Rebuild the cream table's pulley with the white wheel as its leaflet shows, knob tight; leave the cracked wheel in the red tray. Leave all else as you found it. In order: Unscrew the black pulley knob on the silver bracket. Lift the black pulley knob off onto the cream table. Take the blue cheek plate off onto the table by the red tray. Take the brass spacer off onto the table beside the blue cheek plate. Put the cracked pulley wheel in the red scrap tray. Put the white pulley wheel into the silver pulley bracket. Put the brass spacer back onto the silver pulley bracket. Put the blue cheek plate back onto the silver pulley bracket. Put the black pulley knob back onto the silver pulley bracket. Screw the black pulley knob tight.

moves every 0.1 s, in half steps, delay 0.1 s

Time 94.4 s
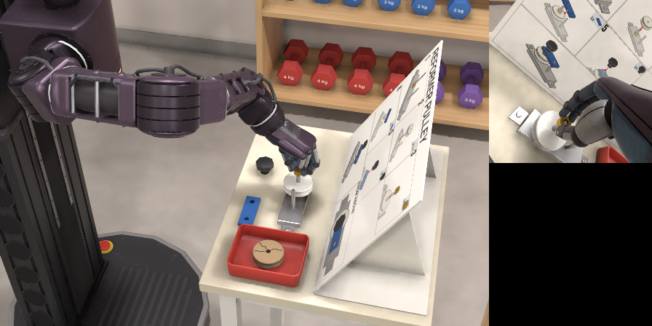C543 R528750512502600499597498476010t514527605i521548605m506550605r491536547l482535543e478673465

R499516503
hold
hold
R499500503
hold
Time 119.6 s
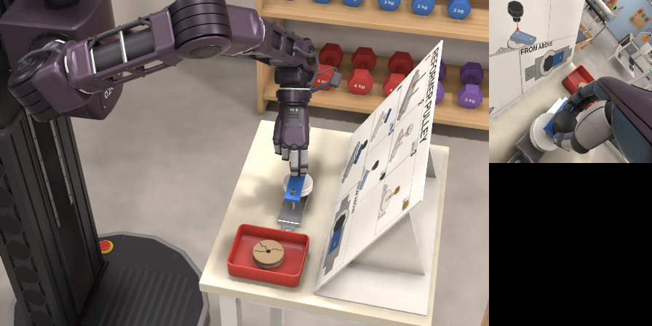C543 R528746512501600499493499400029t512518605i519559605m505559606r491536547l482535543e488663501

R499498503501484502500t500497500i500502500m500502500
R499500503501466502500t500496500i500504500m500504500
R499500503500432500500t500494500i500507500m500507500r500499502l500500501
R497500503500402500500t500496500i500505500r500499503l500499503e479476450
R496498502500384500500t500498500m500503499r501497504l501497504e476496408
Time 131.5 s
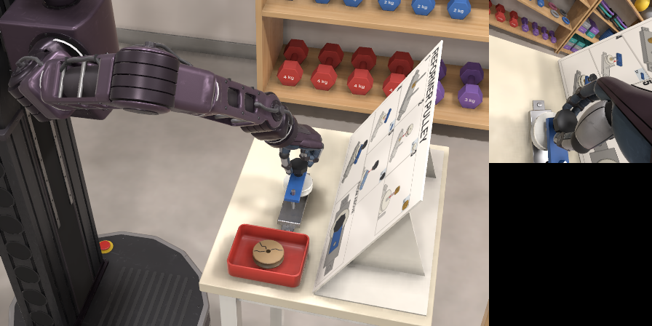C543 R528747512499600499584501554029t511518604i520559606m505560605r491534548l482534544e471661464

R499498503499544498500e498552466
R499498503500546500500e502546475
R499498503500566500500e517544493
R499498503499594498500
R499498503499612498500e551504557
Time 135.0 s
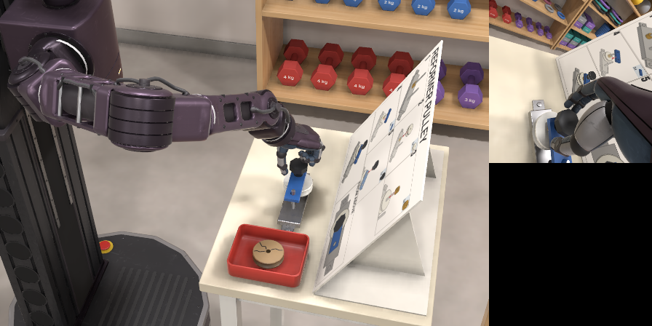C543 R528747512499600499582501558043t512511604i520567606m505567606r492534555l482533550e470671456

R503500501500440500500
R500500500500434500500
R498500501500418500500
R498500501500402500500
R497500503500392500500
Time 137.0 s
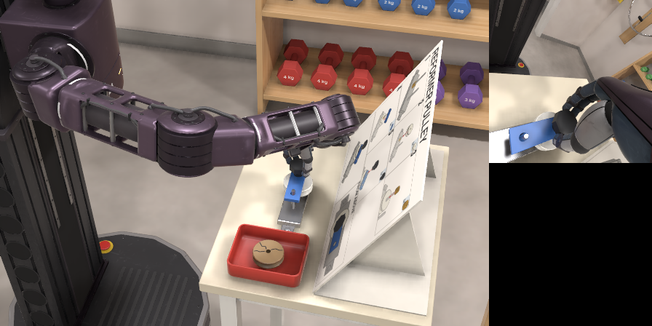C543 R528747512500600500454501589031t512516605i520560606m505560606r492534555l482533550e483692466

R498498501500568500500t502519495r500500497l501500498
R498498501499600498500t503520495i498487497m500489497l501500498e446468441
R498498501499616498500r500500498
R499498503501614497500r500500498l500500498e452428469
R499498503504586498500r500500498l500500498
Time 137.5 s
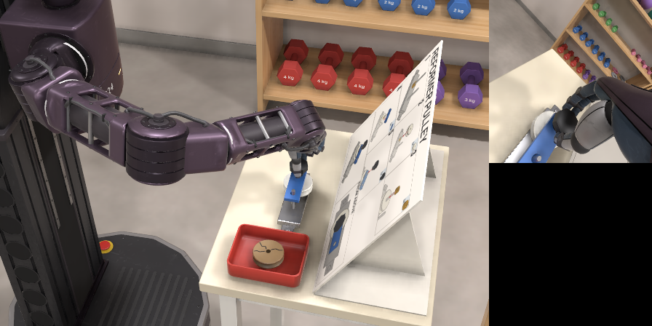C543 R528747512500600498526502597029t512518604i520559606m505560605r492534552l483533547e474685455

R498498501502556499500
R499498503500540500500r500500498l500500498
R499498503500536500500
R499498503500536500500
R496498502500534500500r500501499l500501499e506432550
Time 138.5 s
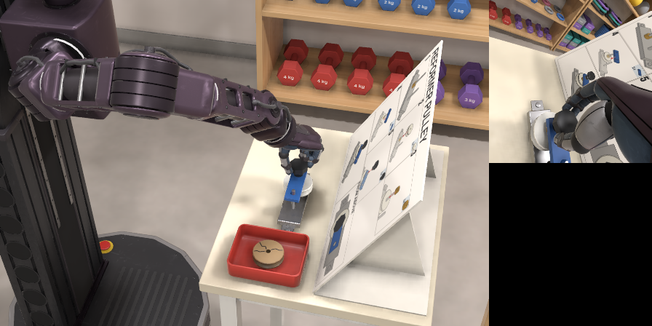C543 R528747512500600500587500550029t511518604i520559606m505560606r492535548l482534544e471662462

R498498501500542500500e502548475
R499498503500556500500e509544485
R498498501500584500500
R498498501499608498500
R497498503499620498500e558486579
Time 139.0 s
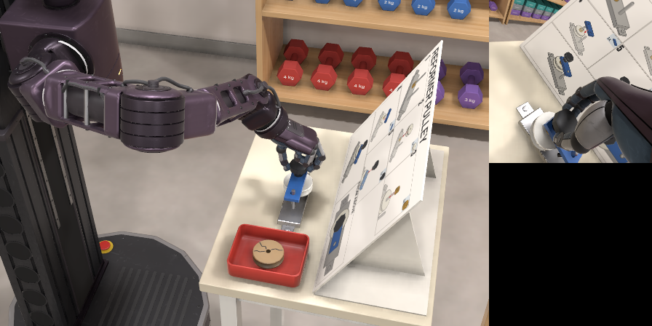C543 R528747512500600500600500498029t512518605i520559606m504559606r491535547l482535543e473673458

R497498503500622500500e557452612
R497498503498620501500e547434634
R497496503498620501500e537452630
R497498503497620499500e528470625
R497498503498612501500e520486607
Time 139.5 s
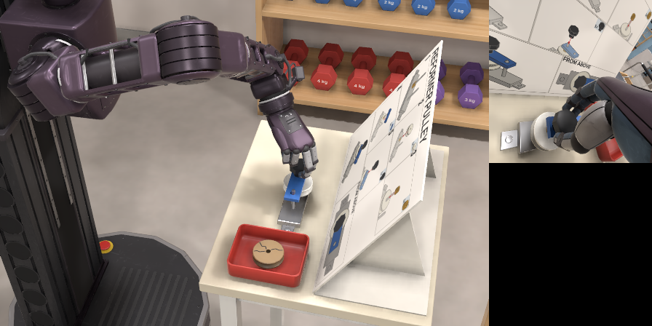C543 R528747512500600500548500412029t512518604i520559606m504559605r491535547l482535543e485664484

R497496503498594501500e515498581
R497496503500566500500
R497496503500532500500
hold
hold
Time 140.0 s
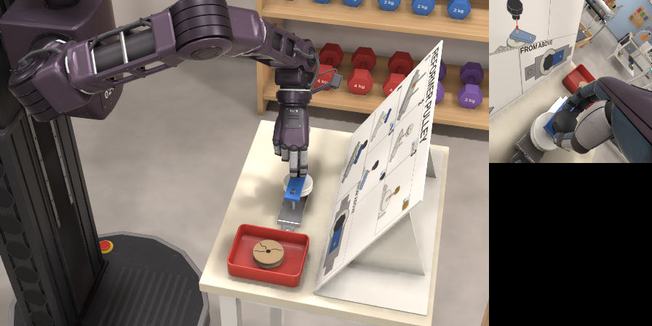C543 R528747512500600500492500400029t512518605i520559606m504559605r491535547l482535543e489663501

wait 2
R499498503t502511498i499493499m500495499
Rt500501500i500499500m500499500
R499498503500486500500t500498500i500502500m500502500
R499498503500464500500t500496500i500504500m500504500
R499498503500430500500t500493499i500508499m500507499r500500501l500500501e482470484
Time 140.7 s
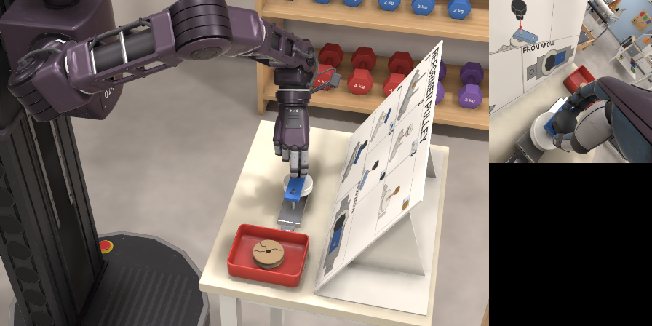C543 R528747512500600500499500400033t512516605i520561606m504561606r491535547l482535543e489663500

R496500502498402501500t500495500m501506499r500500503l500499503e478474453
R496500502498386501500t500498500i500503499m501503499r500499503l501497503e477498407
R498500501501380502500r500499505l500499503e474522379
R498500501503382501500l500500502e464540367
R499500503502384499500r500500503l500500501e455562360
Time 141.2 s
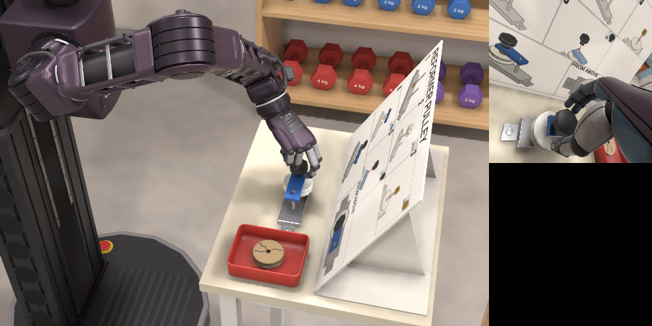C543 R528747512499600499578500437044t512511604i520567605m505567605r491534552l482533546e483661484

R499500503502384499500l501500501e447574368
R499500498500386500500r500500502l501500501e444556396
R499500498500394500500l500500501
R498500501500406500500l500500501
R499498503500416500500l500500501
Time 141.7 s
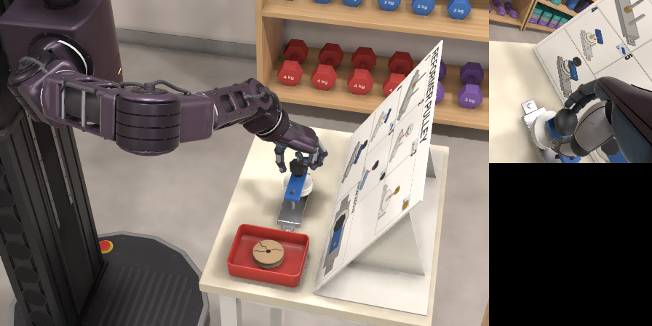C543 R528747512499600499595501530044t512511604i520567605m505567605r491534555l482533548e472673457

R502498499502430499500
R504498500502438499500l500500501e495526485
R503498501500442500500
R499500498498436501500
R500500500500422500500l501500501
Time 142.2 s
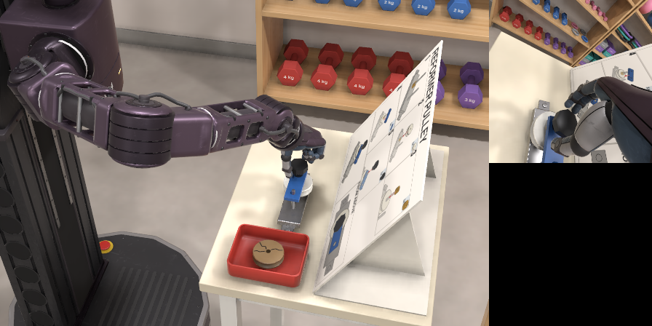C543 R528747512500600499562501578043t512511604i520567605m505567605r491534555l482533550e469676453

R499500503501406502500
R497500503501394502500
R497500503500386500500e555542552
R497500503500400500500
R500498504500426500500e543500553
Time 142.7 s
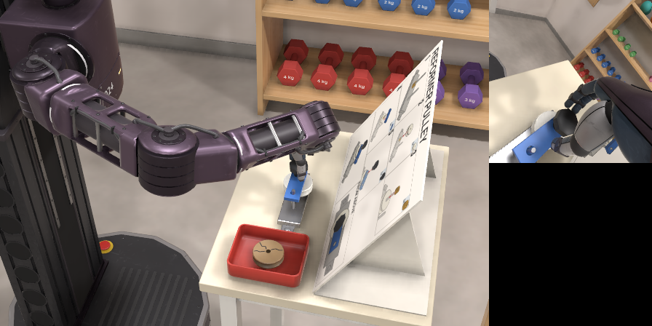C543 R528747512500600500481500598043t512511604i520567605m505567605r491534555l482533550e477693457

R499498503500456500500
hold
R498500501497496499500
hold
hold
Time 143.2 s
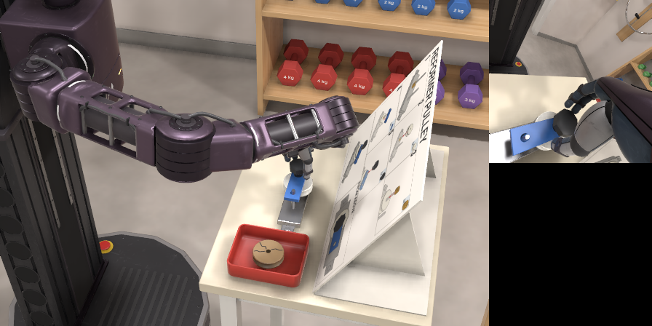C543 R528747512500600500455500590043t512511604i520567605m505567605r491534555l482533550e483693464

Rt501505500i500495500m500496500
hold
Rt500505500i500495500m500496500
Rt500504500i500495500m500496500
Rt500504500m500496500
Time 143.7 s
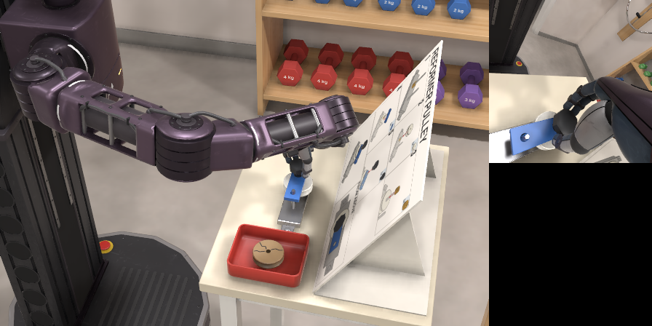C543 R528747512500600500456501590033t513516605i520561605m505562605r491534555l482533550e483693465

R499498503500504500500t500499500i500501500m500496500
R499498503500516500500t500504499i499498500m500499500e491492489
R498500501500534500500t501512498i499495499m500497499r500500498l500500498
R498500501500568500500t501515497i499493499m500496499e463484455
R498500501500600500500m500495498r500500498
R499498503499614498500t502515497i499492499m500493498r500500498l501500498e443450448
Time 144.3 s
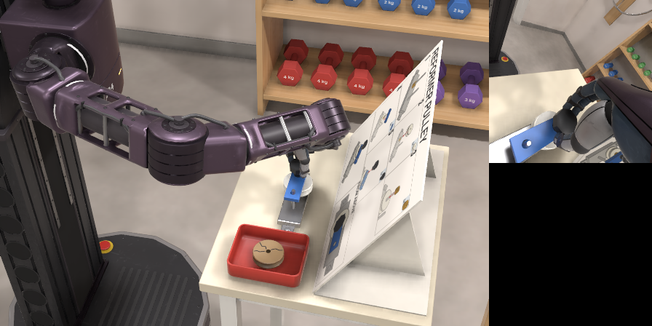C543 R528747512500600499479501598030t512518604i520560605m505561605r491534554l482533549e479691460

R499498503499612498500t503517496i499490498m500491498r500500498
R499498503502586499500t504519495i499489497m500491497r500500498l501500498e474426496
R499498503504558498500r500500498l500500498
R499498503502542499500r500500498
R497498503500538500500t503514497i498494499m499494499r500500498l500500498
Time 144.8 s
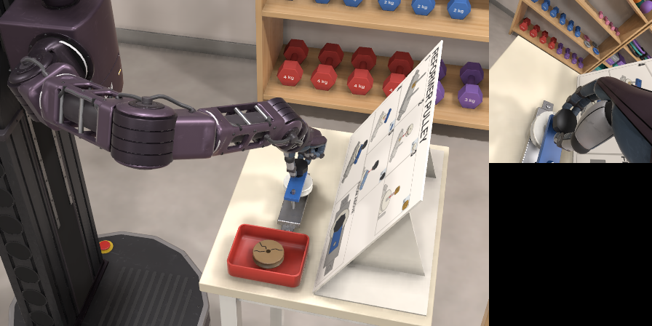C543 R528747512500600499557500582029t512518604i521559605m506560605r492534551l483533546e470676454

R500498504500536500500r500501498
R497498503498536501500r500501498l500501498e509434551
R497500503498540501500t503516496i499492498e502472521
R497500503500548500500t504518496i499491498m500492497r500501499
R499498503499556498500t505520495i499490498m500491497l500501499e496554460
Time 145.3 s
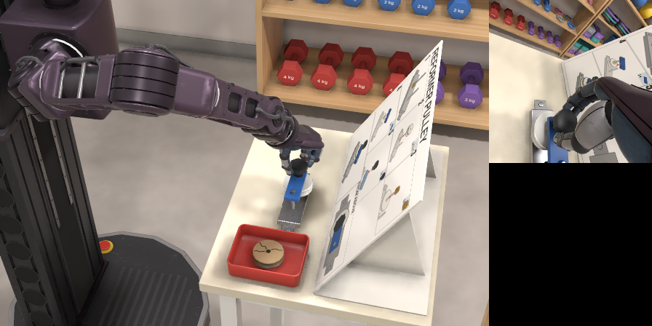C543 R528747512499600499580501559029t511518604i520560605m505560605r492535548l482534543e471662463

R501498502499558498500r500501499e501564462
R501498502499568498500t505519495
R499498503500590500500m500491497
R499498503500610500500
R499498503499618498500e555490576
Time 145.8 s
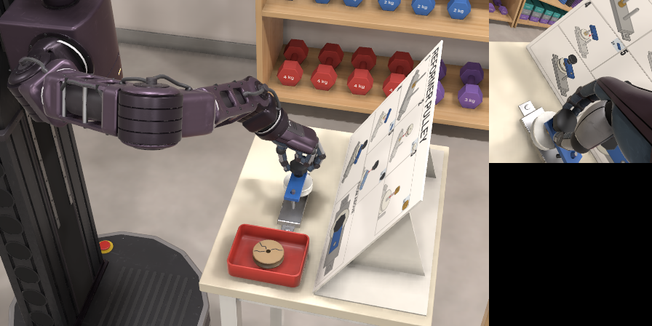C543 R528747512499600500600501506029t512519604i520560605m505560605r492536547l482535542e473672459

R500498504499618498500e556460609
R500498504497620499500e547440634
R499498503498622501500e537454630
R498498501498620501500e526472621
R499498503498610501500e520486602
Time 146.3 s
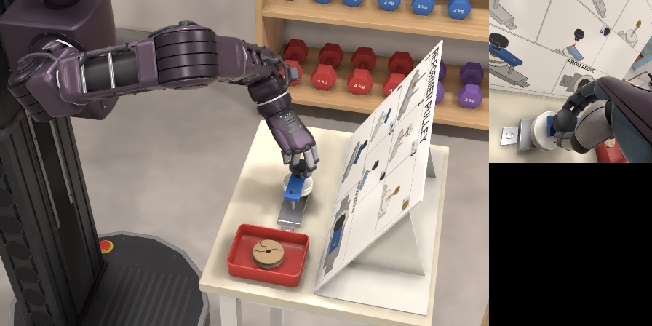C543 R528747512500600500556500417029t512518604i520560605m505560605r492536547l482535542e485664485

R499496503498584501500e514494577
R499498503500554500500
R499498503500526500500
hold
Rt504517496m500492497
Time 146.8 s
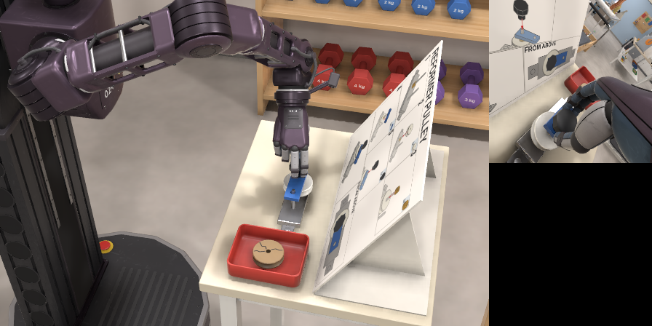C543 R528747512501600500496500400029t512518604i520560605m505560605r492536547l482535542e488663501

Rt503513497i499492498m500494498
Rt503511497i499494498m500495498
Rt501505499i499497499m500498499
Rt500499500i500501500m500501500
R499498503500488500500t500498500i500503500m500502500
R499498503500470500500t500496500i500504500m500504500
R498498501500438500500t500494500i500506500m500506500r500500502l500499503
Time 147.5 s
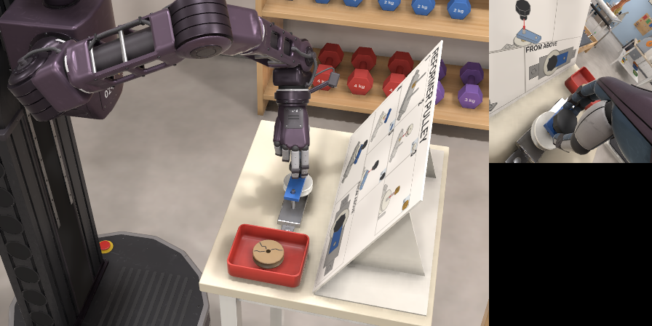C543 R528747512500600500501500400034t512516604i520563605m505563605r492536547l482535542e488663501

R496500502498406501500t500496500i500504500r500499503e479478450
R496500502498386501500m500502500r500498506l500498505e477500407
R498500501500382500500l500500503e471516384
R498500501503384501500r500500503l500500502e464530376
R497500503501384502500r500500503l501500503e455552367
